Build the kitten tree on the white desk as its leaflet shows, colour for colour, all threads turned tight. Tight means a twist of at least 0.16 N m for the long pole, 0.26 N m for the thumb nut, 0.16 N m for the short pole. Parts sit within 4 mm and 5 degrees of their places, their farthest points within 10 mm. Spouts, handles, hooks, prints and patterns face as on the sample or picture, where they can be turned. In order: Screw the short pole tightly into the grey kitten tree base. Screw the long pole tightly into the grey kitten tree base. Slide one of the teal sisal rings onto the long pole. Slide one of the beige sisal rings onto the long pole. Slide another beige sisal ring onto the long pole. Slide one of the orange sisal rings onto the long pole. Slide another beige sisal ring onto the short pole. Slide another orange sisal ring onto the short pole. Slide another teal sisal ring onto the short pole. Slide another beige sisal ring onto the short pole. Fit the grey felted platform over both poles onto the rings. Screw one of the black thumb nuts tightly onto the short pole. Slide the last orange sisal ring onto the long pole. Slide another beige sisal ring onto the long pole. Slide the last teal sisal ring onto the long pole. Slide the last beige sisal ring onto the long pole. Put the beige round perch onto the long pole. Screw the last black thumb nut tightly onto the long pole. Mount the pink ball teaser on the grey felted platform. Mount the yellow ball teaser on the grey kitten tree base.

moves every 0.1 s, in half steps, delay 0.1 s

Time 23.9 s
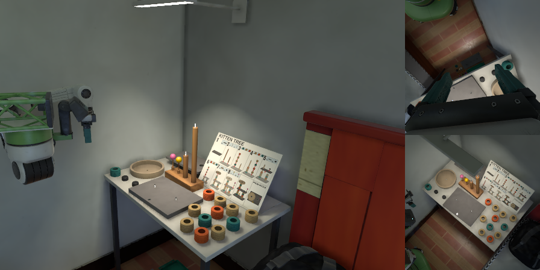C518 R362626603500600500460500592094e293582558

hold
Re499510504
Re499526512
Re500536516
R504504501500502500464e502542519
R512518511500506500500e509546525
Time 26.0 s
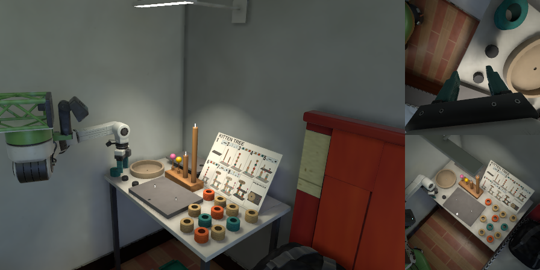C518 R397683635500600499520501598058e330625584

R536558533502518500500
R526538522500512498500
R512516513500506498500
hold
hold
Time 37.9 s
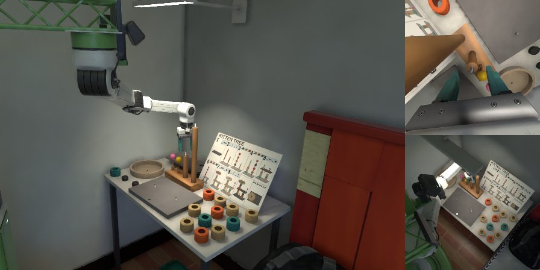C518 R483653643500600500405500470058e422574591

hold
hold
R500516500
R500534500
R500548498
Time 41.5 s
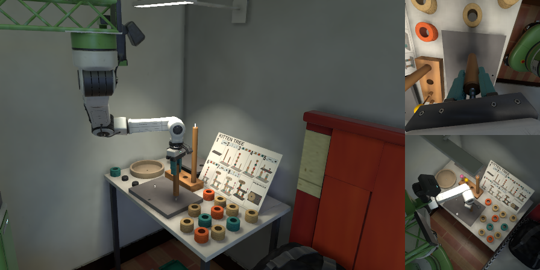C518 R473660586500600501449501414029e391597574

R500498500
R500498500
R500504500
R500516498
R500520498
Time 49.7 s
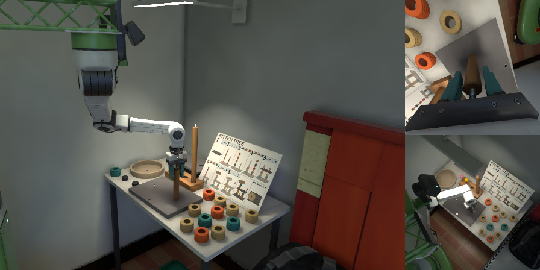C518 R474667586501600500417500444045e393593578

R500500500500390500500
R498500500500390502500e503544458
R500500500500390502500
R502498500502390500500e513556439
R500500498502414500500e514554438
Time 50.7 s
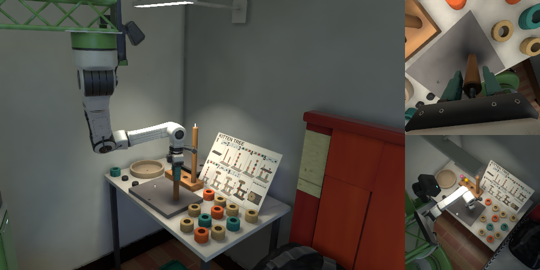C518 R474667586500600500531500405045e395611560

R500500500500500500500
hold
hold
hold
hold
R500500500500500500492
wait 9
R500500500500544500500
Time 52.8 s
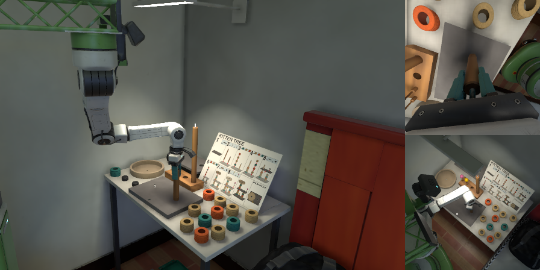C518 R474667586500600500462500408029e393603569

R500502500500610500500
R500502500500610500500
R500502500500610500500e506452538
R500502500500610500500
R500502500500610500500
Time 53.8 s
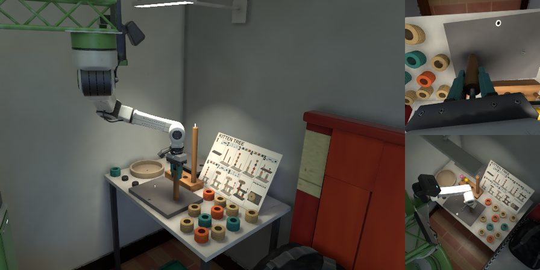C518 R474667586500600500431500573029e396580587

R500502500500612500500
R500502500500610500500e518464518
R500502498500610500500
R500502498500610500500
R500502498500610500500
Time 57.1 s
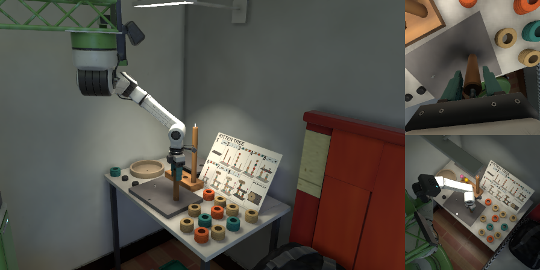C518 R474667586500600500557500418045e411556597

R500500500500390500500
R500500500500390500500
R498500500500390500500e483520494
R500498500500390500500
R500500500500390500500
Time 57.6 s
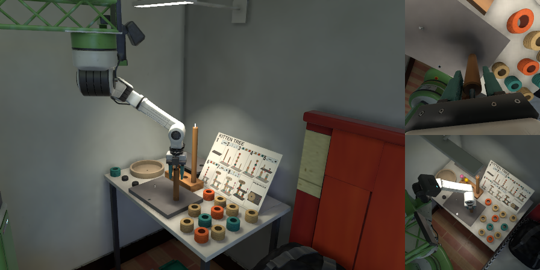C518 R474667586500600500600500503045e407561596

R500500500500390500500e484526490
R500500500500390500500
R500500500500390500500
R500500498500388500500e484528488
R500498498500390502500
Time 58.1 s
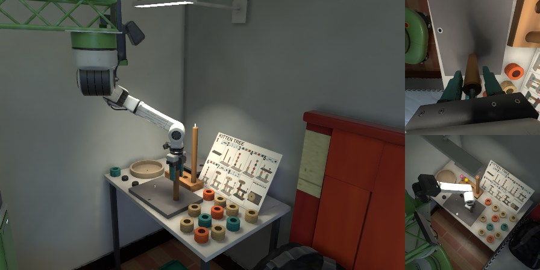C518 R474667586500600500542500591045e401570593

R500498500500390500500
R500500500500390500500
R500500500500390500500e484534482
R500500500500390500500
R500500500500390500500
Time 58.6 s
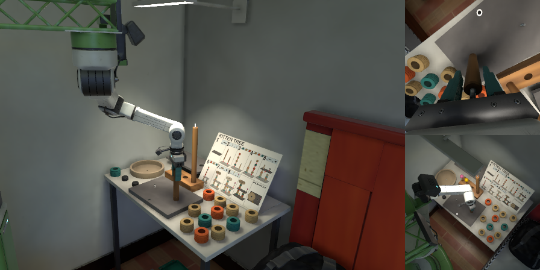C518 R474667586500600500455500589045e397577589

R500500500500390500500e487538477
R500500500500390500500
R498500500500390500500
R500500498500390500500e492540472
R500498500500390500500
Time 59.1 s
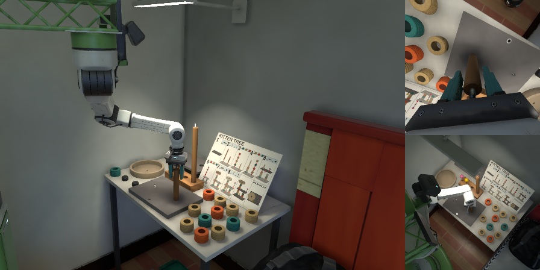C518 R474667586500600500401500511045e394588582

R500498500500390500500
R500500500500390500500e496544462
R500500500500390500500
R500500500500390502500
R500500498500390502500e505544458
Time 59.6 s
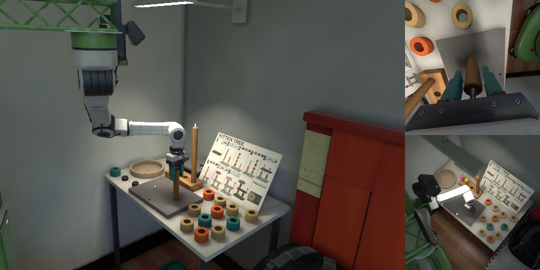C518 R474667586501600500437500422045e392599573

R500500500502390500500
R500498502502390500500
R500500498500414500500e518550438
R500500498500456500500
hold
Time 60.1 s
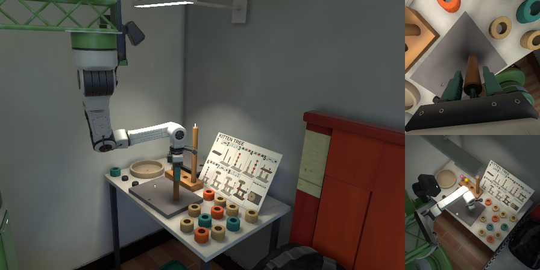C518 R474667586500600500530500405045e396613557

hold
R500500500500502500477
hold
hold
hold
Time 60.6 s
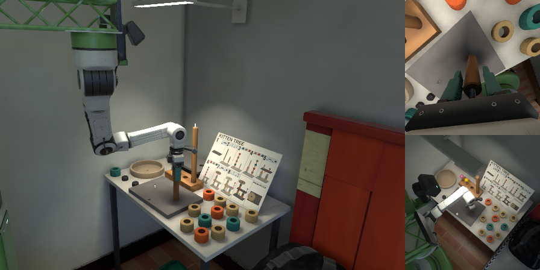C518 R474667586500600500531500405037e396613558

hold
hold
hold
R498500500500500500492
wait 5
R500500500500544500500
R500500500500588500500
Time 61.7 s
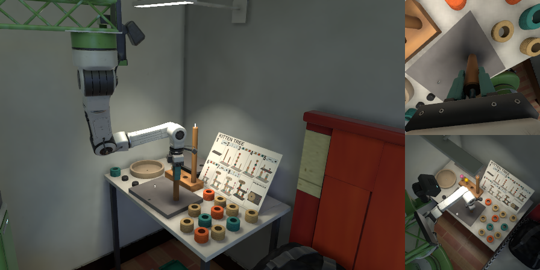C518 R474667586500600500531500405029e396613558

R500500500500610500500e484456552
R500500500502610500500
R500500500502610500500e491452551
R500500500500610500500
R500500500500610500500
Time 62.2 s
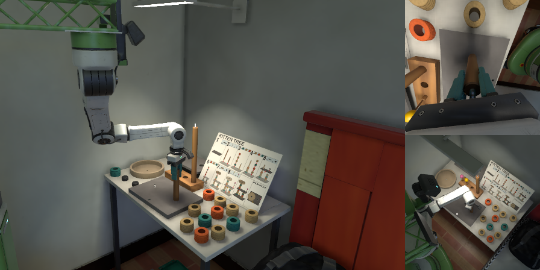C518 R474667586500600500445500417029e393603569

R500500500500612500500e501452543
R500500500500612500500
R500500500500610500500
R500500500500610498500e509454535
R500500500500610498500
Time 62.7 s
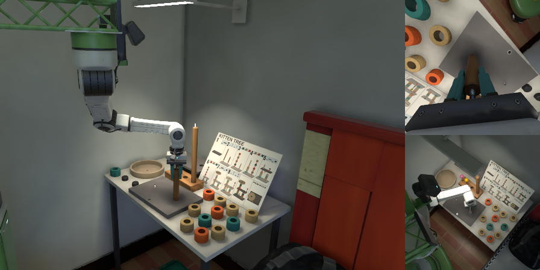C518 R474667586500600500401500512029e394588582

R502500500500610500500
R502500500500610500500
R502500500500610498500e515458526
R502500500500610498500
R502500500500610500500
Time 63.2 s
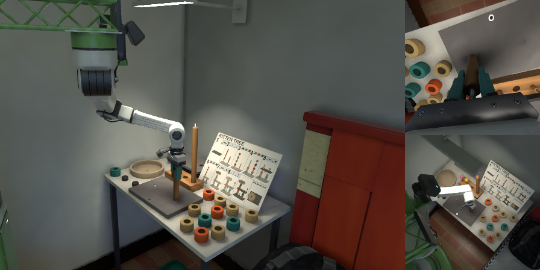C518 R474667586500600500447500585029e396580587

R502500500500610500500
R502500500500610500500e518464518
R502500498500610500500
R502500498500610500500
R502500498498612500500e520472513
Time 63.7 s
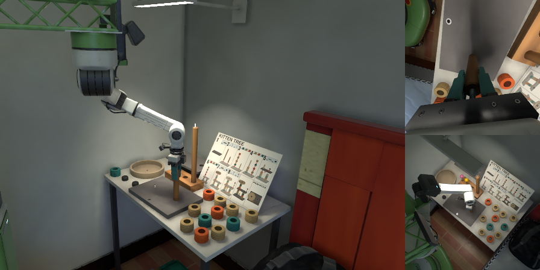C518 R474667586500600500552500586029e402569593

R502500498498612500500
R500500498500610500500e522472511
R500500498500610500500
R500500498500610500500
R500500498500610500500
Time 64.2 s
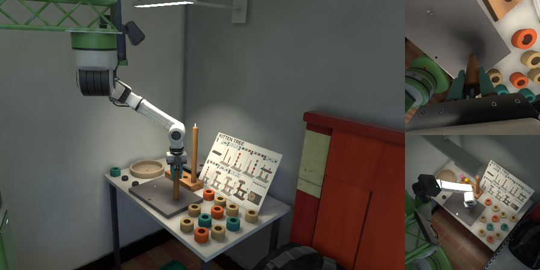C518 R474667586500600500599500512029e406563595

R500500498500610500500e521476507
R500500498500610500500
R500500498500610500500
R500500498500612500500
R498500498500604500500e518482504
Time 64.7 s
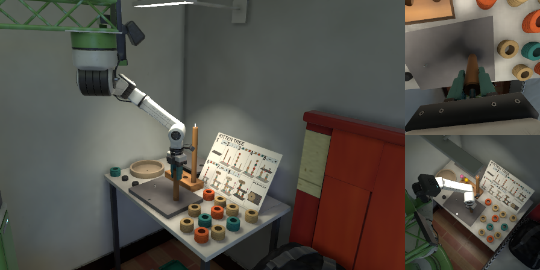C518 R474667586500600500564500423029e410557597

R498500500500566500500
hold
R498500500500504500500
hold
hold
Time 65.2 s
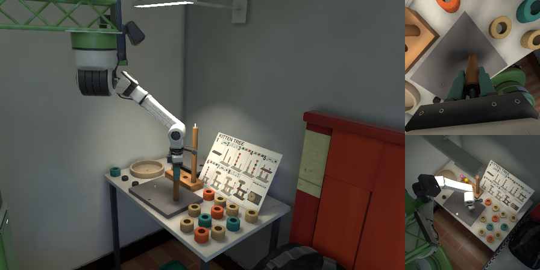C518 R474667586500600500520500402029e412555598

R498500500500500500516
hold
hold
hold
hold
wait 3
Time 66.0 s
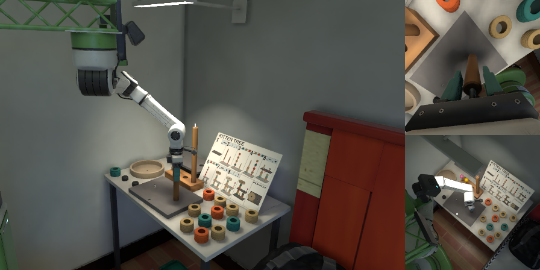C518 R474668586500600500520500402045e412555598

R500498500500478500500
R500498500500438502500
R500500500500408500500
R502500500500396500500e486514497
R500500500500394500500
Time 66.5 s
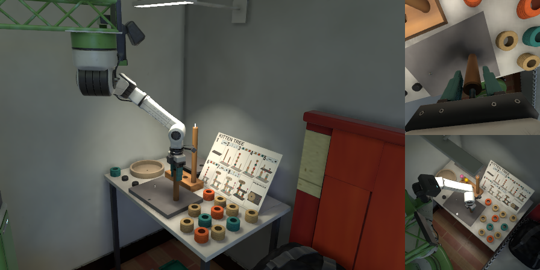C518 R474668586500600500570500428045e410558597

R500500500500396500500
R500500500500396500500
R500500500500396500500e487518495
R500498500500396500500
R500498498500396500500
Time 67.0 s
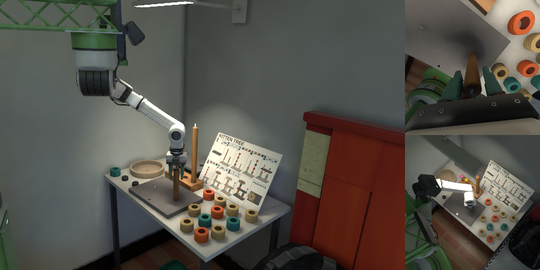C518 R474668586500600500600500505045e406562596

R500500498500394500500
R500500500500394502500e486524491
R498500500500396502500
R500500500500396500500
R500500498500396500500
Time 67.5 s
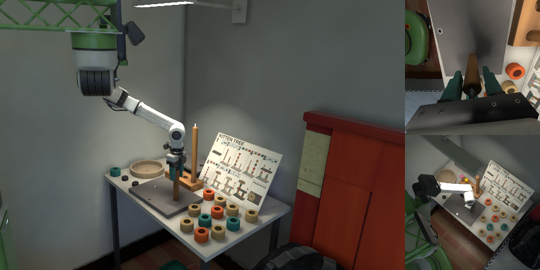C518 R474668586500600499553501584045e402569593

R500498500500396500500e485528486
R500500500500396500500
R500500500500396500500
R500500498500396500500e488534481
R500498500500396500500
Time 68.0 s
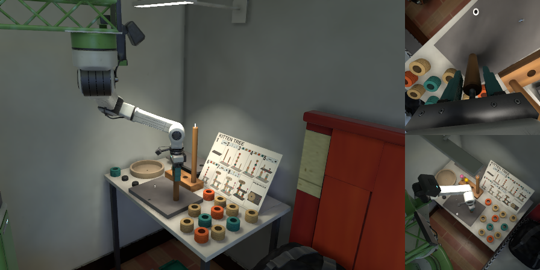C518 R474668586501600500463501593045e397577589

R500500500500418502500
R500500500500458502500
R500500500502488500500
hold
R498500500500500500477
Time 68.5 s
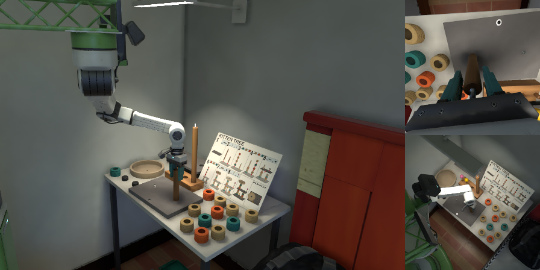C518 R474668586500600500424500565045e395583585

hold
hold
hold
hold
hold
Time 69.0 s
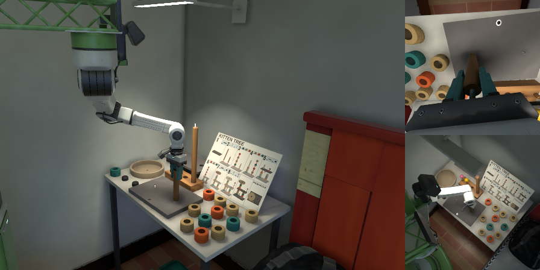C518 R474668586500600500424500565029e395583585

hold
hold
R500498500500500500492
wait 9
R500496500500536500500
R500496500500572500500e510470519
R500496500500590500500
R500496500500590500500
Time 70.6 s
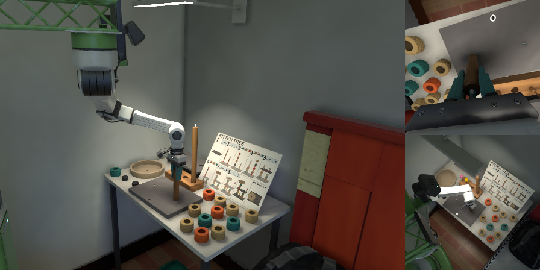C518 R474668586500600500449500586029e397579588

R500498500500594500500e514464520
R500498498500596500500
R500498500500594500500
R498498500500590500500
R498498500500560500500
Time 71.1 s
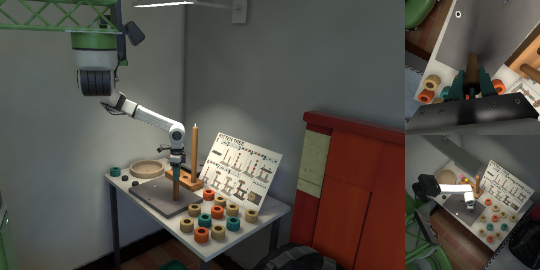C518 R474668586500600500517500599029e400573591

R500498500500528500500
hold
hold
R500498500500506500529
hold
hold
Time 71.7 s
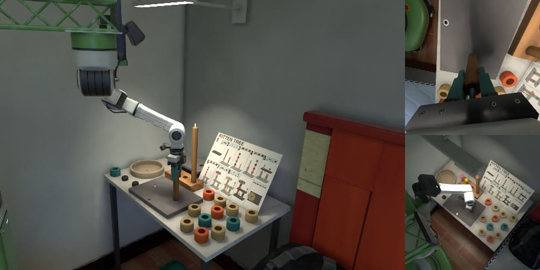C518 R474668586500600500541500591029e401571592

hold
hold
hold
hold
hold
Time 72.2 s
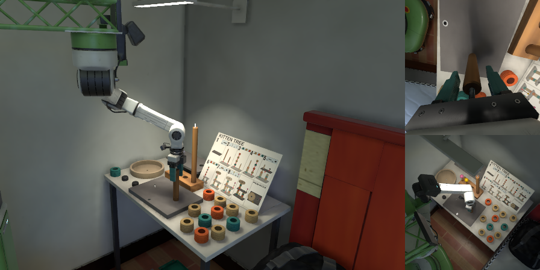C518 R474667586500600500543500590058e401571592

hold
hold
R500500500500464500500e497506497
R500500500500430500500
R500498500500414500500
R500498500500414500500
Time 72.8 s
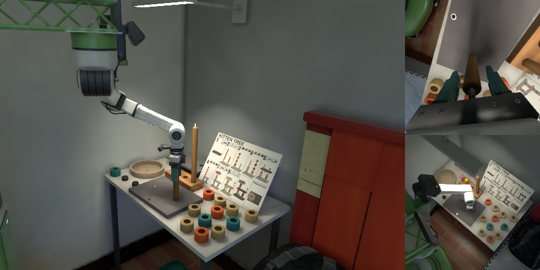C518 R474667586500600500504500600058e399574591

R500500500500412500500e487526487
R500500498500412500500
R500498500500414500500
R498500500500420500500
R500500500500448500500
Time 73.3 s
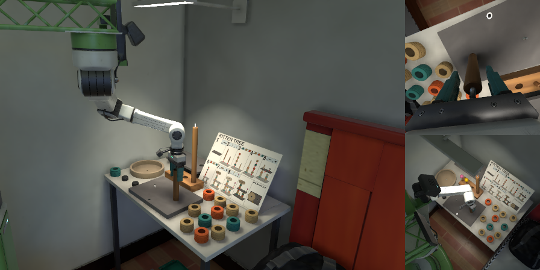C518 R474667586500600500438500579058e396580588

R500500500500480500500
hold
hold
hold
R500474500e498482508
R500446500e495468515
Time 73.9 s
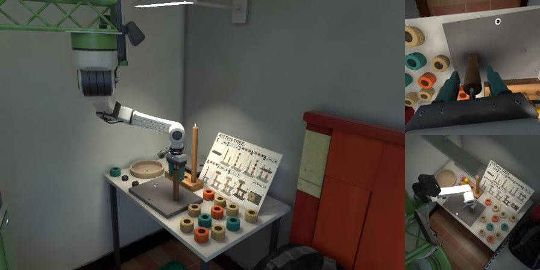C518 R474667586500600500427500568058e395583586

R502418500e491458521
R505402503500496500500e493454521
R520398523500486500500e509452523
R536406541500476500500
R549418558500468500500
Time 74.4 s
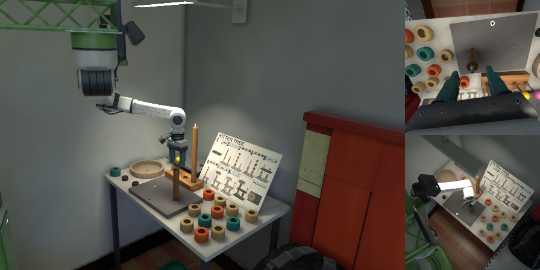C518 R476647588500600500424500565058e394572591

R553424565500462500500
R549428572500460500500
R544430577500460500500e548458517
R537430582500462500500e544452516
R532430585500462500500
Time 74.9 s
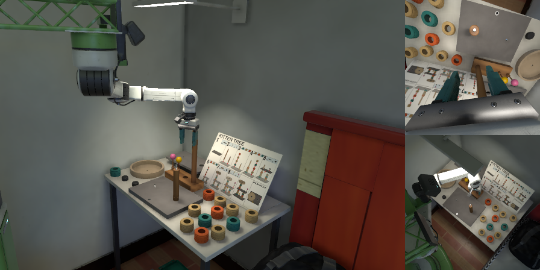C518 R488626606500600500407500536058e406563596

R527430584502462500500
R521434580502462500500
R514448565502470500500
R510464545500480498500
R505480524500490498500
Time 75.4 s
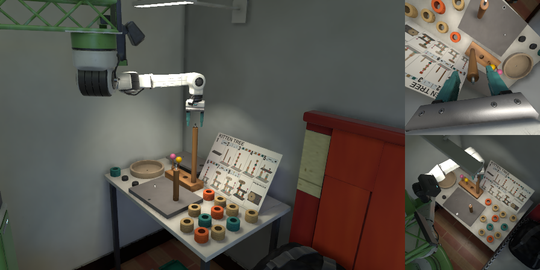C518 R495609626500600500400500504058e417552598

hold
hold
hold
hold
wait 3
R500518500
